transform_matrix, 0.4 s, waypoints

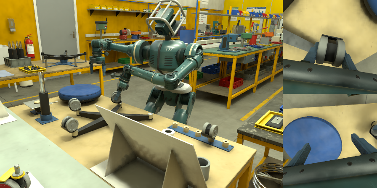R 342 -399 209, 0 0 -100, 0 100 0, 110. L 407 -178 82, 28 -32 -91, -76 -65 0, 53. Base. Camera 1502 742 556, -80 -52 -30, -55 84 1
right matrix: -1.000 0.002 0.001 0.342 0.002 1.000 0.000 -0.399 -0.001 0.000 -1.000 0.209; gripper: 0.110
left matrix: 0.583 -0.763 0.278 0.407 -0.692 -0.646 -0.321 -0.178 0.425 -0.005 -0.905 0.082; gripper: 0.053
base: 0.000 0.000 0.000

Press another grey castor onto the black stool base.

left matrix: 0.583 -0.763 0.278 0.406 -0.692 -0.646 -0.321 -0.178 0.425 -0.005 -0.905 0.071; gripper: 0.043
